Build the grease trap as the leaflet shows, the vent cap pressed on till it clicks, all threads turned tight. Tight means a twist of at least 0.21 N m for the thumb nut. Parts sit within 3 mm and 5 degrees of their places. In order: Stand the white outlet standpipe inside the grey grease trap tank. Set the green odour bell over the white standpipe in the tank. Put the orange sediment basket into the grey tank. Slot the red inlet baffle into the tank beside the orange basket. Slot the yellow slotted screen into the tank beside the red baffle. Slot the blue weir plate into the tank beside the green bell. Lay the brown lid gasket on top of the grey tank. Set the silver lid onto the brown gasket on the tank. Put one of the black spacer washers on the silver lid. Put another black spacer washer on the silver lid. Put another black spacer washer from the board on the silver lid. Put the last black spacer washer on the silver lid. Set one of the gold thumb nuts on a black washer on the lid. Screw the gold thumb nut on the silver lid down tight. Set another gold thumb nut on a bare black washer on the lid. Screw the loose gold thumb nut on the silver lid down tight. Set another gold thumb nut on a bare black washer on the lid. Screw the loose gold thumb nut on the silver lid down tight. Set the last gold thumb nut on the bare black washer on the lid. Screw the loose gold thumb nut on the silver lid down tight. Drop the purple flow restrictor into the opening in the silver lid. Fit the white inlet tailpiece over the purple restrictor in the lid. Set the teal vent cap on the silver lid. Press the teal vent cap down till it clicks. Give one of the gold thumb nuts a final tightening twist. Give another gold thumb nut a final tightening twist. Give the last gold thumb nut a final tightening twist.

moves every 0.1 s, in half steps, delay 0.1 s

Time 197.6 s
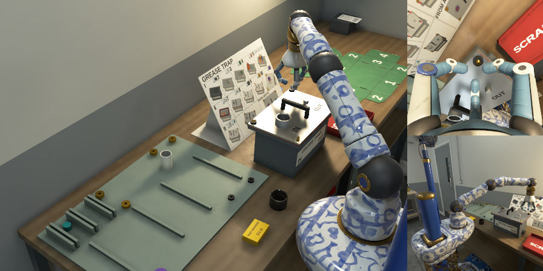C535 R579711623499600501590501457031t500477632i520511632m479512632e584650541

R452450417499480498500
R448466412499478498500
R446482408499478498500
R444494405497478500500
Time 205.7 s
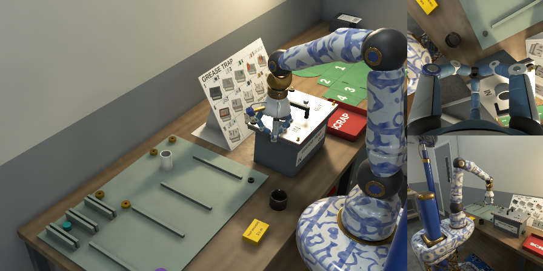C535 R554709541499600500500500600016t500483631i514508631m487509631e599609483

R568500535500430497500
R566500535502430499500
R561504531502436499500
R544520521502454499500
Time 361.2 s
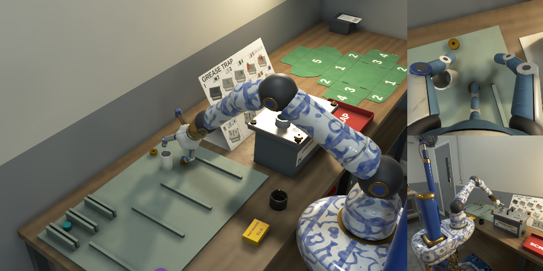C535 R476746576460576551592532523079t500452647i541524646m460523646e545647501

Rm486507500
R500506497m486507500
Rm486507500
hold
R502496499498498497500t500506498i495497498m501499498
R503476498493492490500t500510493i490494492m509495491
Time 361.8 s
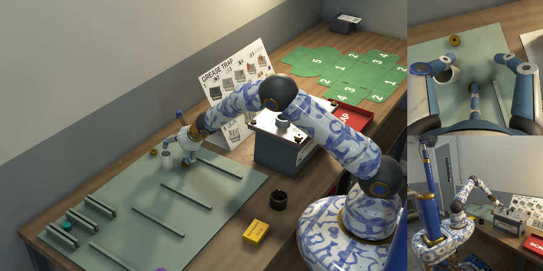C535 R477746575461576551592532523079t500452647i541524646m460523646e545645498

R505460494487482475500t500512490i490494490
R509452489480470461500t500512488i489494489m511494489e550484568
R510464486472460453500t500510492i495497495m504498496
R510482483467454452500t500505500i496498500m505497499
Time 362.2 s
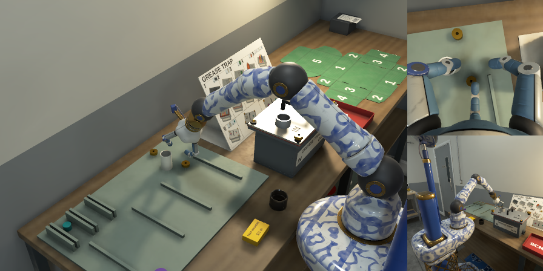C535 R479740573470587540593518532053t500466637i529517636m469518637e553641508

R510504483462454456500t500494505i500500498m501499498
R510526483460454460500t500496501i499499498m503498498
R508544487468462471500t500500496
R507552493481480484500t500506495i498499499m502499499
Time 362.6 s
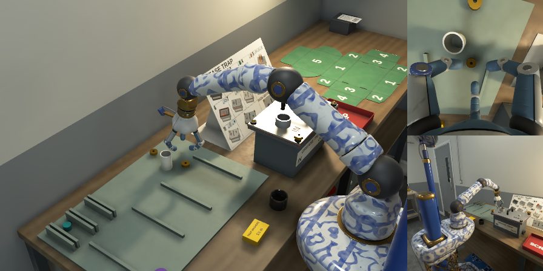C535 R481741568493599509580501560047t500466637i526515633m473515633e552655521

R504540495493492493500t500503498
R499518498t500505498i491495496m509495496
R500504500t500499500i499500500m501499500
Rt500501500i499499500m502499500
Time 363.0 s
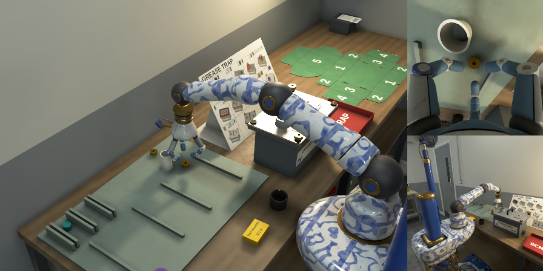C535 R482749567500600500574500567039t500471632i523513632m477513632e549666524

Ri504502502m497502502
hold
hold
hold
hold
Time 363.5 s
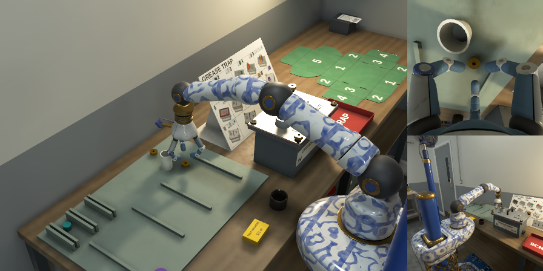C535 R482749567500600500574500567039t500472632i524514633m476514633e549666524

R500518497
R502536496
R502540496
R502532496
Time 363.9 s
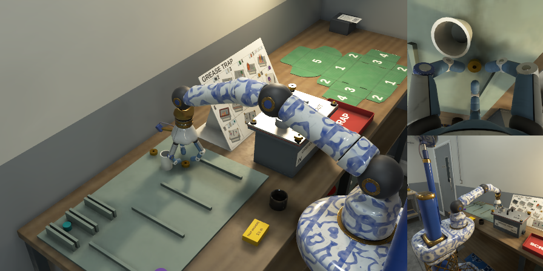C535 R482754566500600500574500567040t500472632i524514633m476514633e548667524

R502516499
hold
hold
hold
R500500500
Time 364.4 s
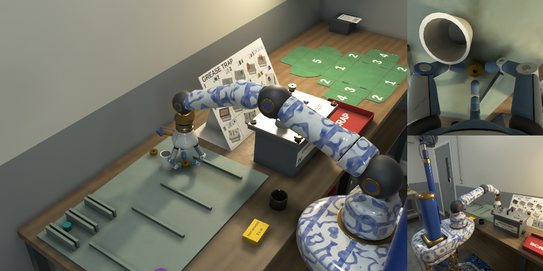C535 R483757566500600500574500567040t500472632i524514633m476514633e548668525

R500504500
R500506500
R500508500
R500508500
R500508500
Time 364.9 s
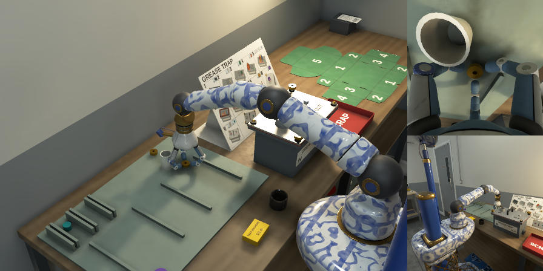C535 R483758566500600500574500567040t500472632i524514633m476514633e548669525

R500508500
R500508500
R500508500
R500508500
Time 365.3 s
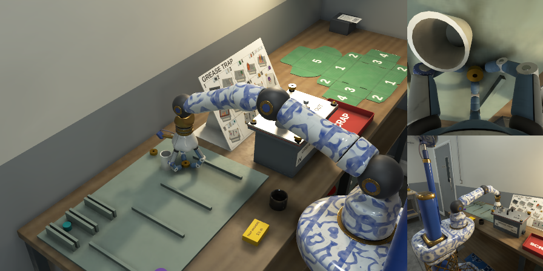C535 R483760566500600500574500567040t500472632i524514633m476514633e547670525

R500500500
hold
Rm499500500
hold
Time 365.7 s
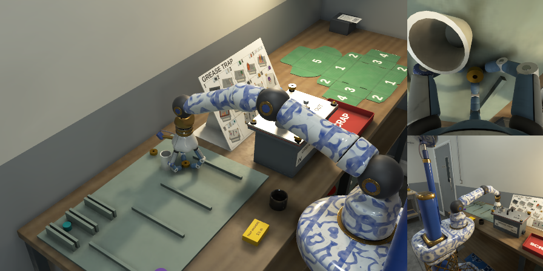C535 R483760566500600500574500567040t500472632i524514633m476514632e547670525

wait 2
Rt500501500i499500500m501500500
Rt500506500i495497500m505497500
Rt500508500i493496500m507496500
R500498500t500504498i495497497m505497497
Rt500508496i488493493m511494493
Rt500511493i485491489m515491489
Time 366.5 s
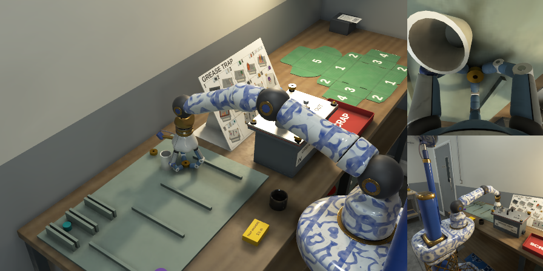C535 R483760566500600500574500567027t500478632i519511632m481511632e547670525

Rt500508496i489494494m511494494
hold
hold
Rt500508496i489494493m511494494
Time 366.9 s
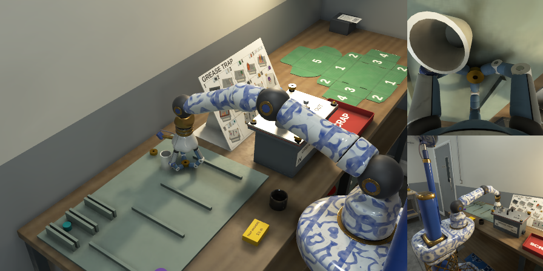C535 R482760566500600500574500567023t500480631i517510630m483509630e547670525

Rm512494493
Rt500508495i488493492
hold
Rt500509495i487493492m512493492
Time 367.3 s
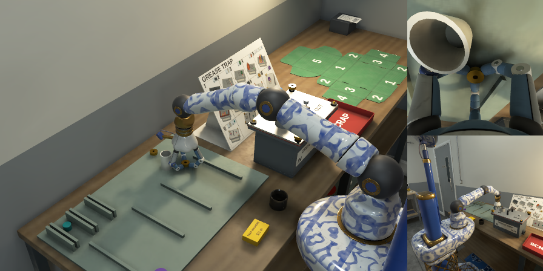C535 R482760566500600500574500567023t500480631i517510630m483509630e547670525

Rm513493492
Ri487492491
Rt500509494i486492491m514493491
Rt500510494
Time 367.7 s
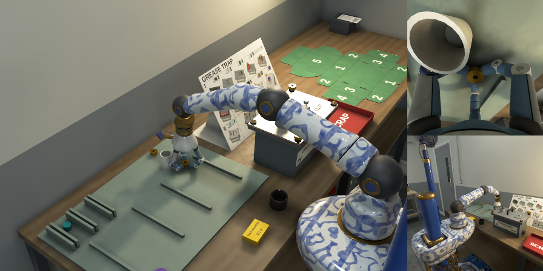C535 R482760566500600500574500567023t500481631i517510630m483509630e547670525

hold
Ri485492490
R502486499500498500500i487492491
R504464499500496500500t500508495i488493492m512494492
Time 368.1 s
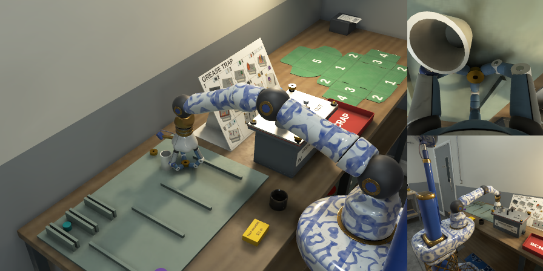C535 R482760566500600500574500567022t500481631i517510630m483509630e547670525

R514438502500480500500i489494493m511494493
R527420503500458500500t500507496m510495494
R535406505500444500500i490494494
R539400504502440499500
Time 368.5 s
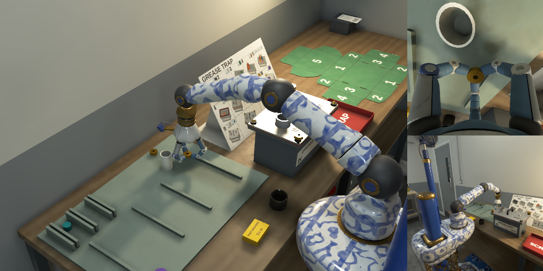C535 R485748566500600500562500579023t500481631i517510630m483509630e551661525

R539400504500438497500t500506496i490495494
R539400507499438498500m509495495
R540400509499436498500
R541402506499434498500
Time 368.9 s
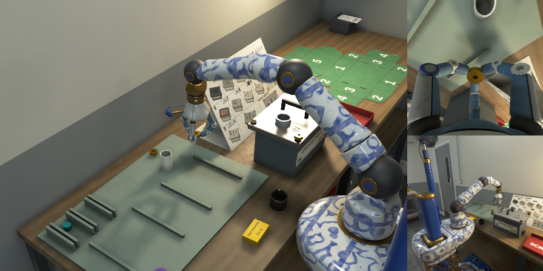C535 R494727568500600501521500598023t500480631i517510631m483509631e561647524

R542420505499432498500t500506497
R545446505499428498500i491495495e545472508
R547470508499426498500
R547484508499426498500
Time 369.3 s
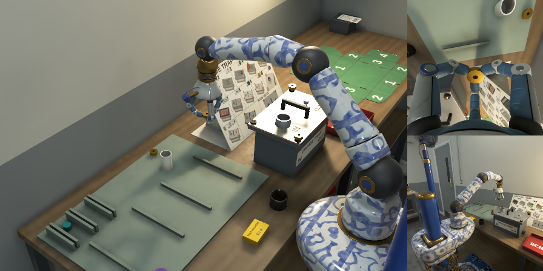C535 R503710569500600500470500595023t500480631i517510631m483509631e570638524

R543494506499428498500
R543498506499428498500
R546498507500426500500
R546498507500426500500
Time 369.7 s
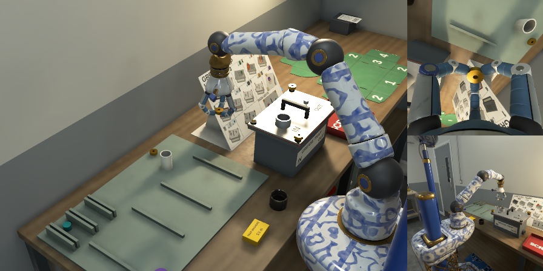C535 R513708570501600500424501565023t500480631i517510631m483509631e579634525

R546500507499428498500
R545500508499426498500
R547500508499426498500e544494511
R546498507500426500500
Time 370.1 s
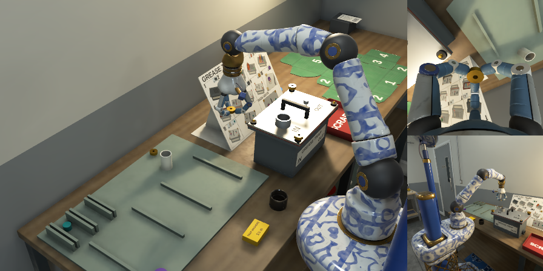C535 R523708572501600500401501515023t500480631i517510631m483509631e588631526

R545500508500428500500
R543500506499428498500
R535512505499442498500
R522530504499466498500
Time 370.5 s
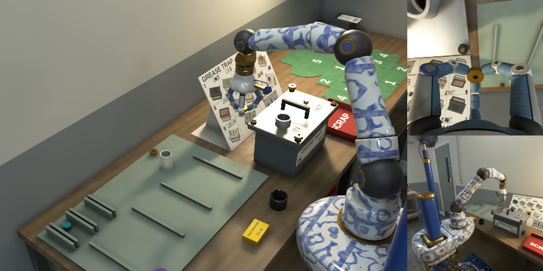C535 R533708573501600500408501461023t500480631i517510631m483509631e597629527

R511530502499484498500
R503514500
hold
hold
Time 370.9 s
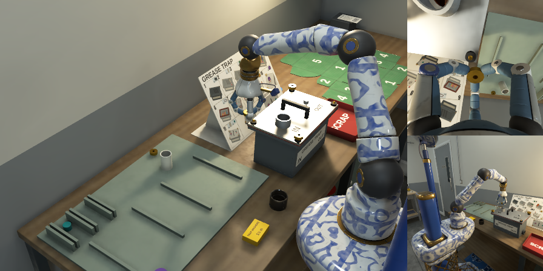C535 R536713574502600499416501446023t500480631i517510631m483509631e599630529

hold
R503500500501500502500
R507502500
R510502500
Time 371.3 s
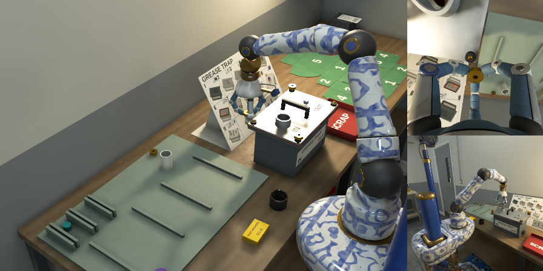C535 R536713574501600500416501447023t500480631i517510631m483509631e599630529

R510504500
R510504500
R510504500
R510504500
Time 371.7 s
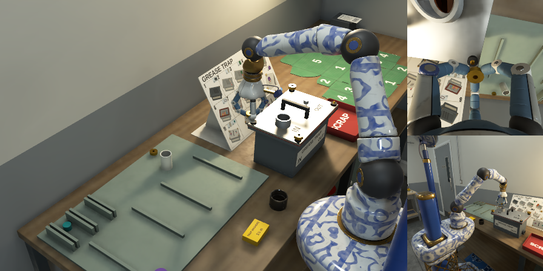C535 R538714574501600500416501447023t500480631i517510631m483509631e601630528

R510504500
R509504499i491494494m510497495
R509504499
R507506500
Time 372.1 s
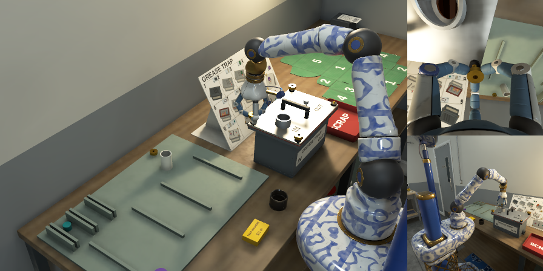C535 R540715574501600500416501447023t500480631i517509631m483510631e602629528

R506508501500500503500
R503510500
R500508500500500500500m509495495
R500510500i490496494
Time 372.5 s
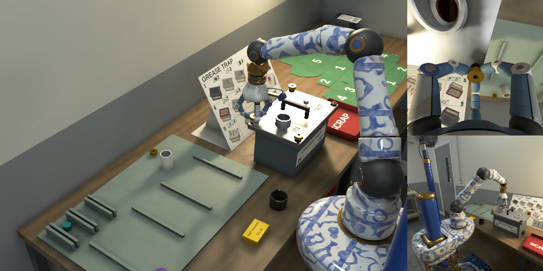C535 R541717574500600499416500447023t500480631i518509631m484510631e603629528

R500510500t500505498i491496495m507495496
R500498500t500506497i490496494m508495495
Ri490496495
hold
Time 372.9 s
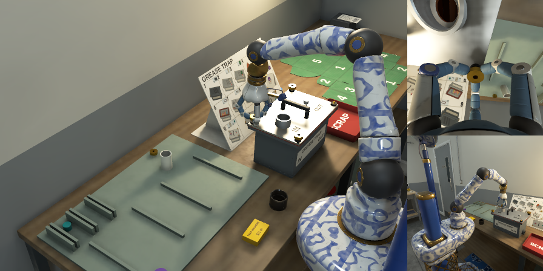C535 R541717574500600500416500446023t500480631i518509631m484510631e603629528

hold
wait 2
R498502501500514500500
R498502501500532500500
R498502501500560500500
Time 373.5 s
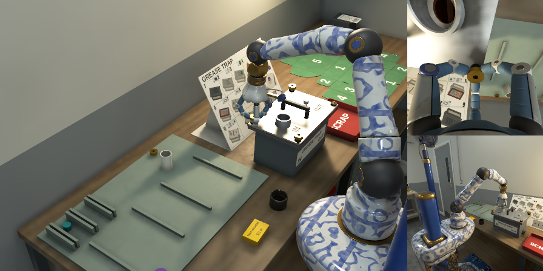C535 R541717574500600500412500453023t500480631i518509631m484510631e603629528

R498502501500588500500
R498502501500600500500
R498502501500602500500
R498502501500604500500
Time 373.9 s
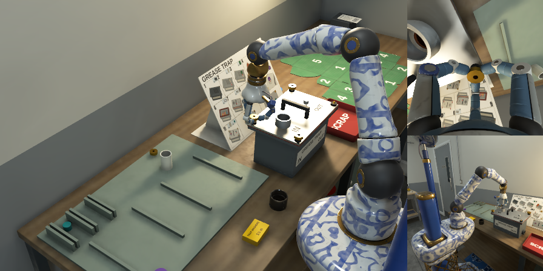C535 R541717574500600500401500514023t500480631i518509631m484510630e599627525

R498502501500604500500e485494489
R498502501500604500500i489497494m507494495
R498502501500602500500
R498500501500602500500
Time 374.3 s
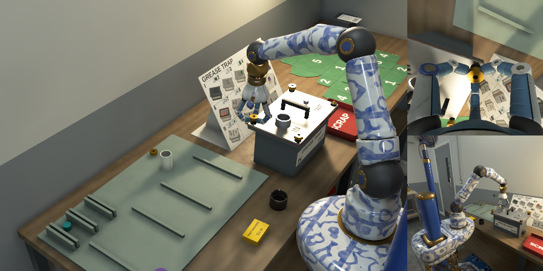C535 R541718574500600500439500579023t500480631i518509630m483509630e595625521

R500500503500604500500
R500502503500604500500
R500502503500604500500
R500500503500604500500
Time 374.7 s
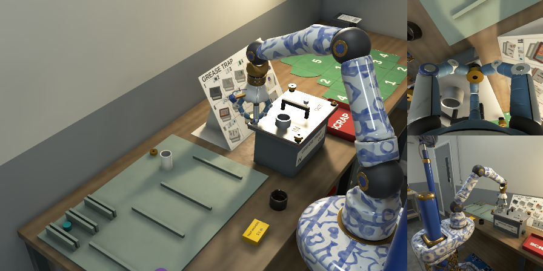C535 R541718574501600500511500599023t500480631i517510630m483508630e591624518

R500500503500604500500i491496495m509496495e490498492
R500502503500604500500
R500502503500602500500
R500500503500602500500
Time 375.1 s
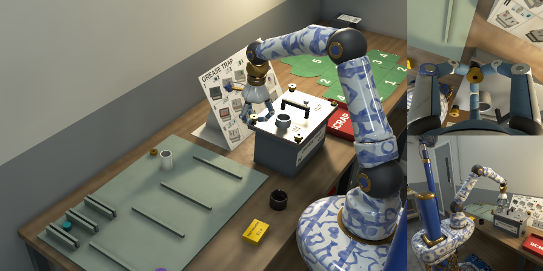C535 R541718574500600499577500564023t500480631i516510630m482509631e588623516

R500500503500602500500
R500502503500602500500
R500502503500602500500
R501502502500604500500
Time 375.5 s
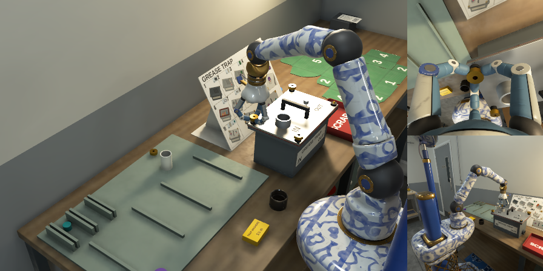C535 R541718574500600499600500492023t500480631i516510630m482509631e585623513

R500502500500596500500
R498500501499560498500
hold
Ri492495495m510496494
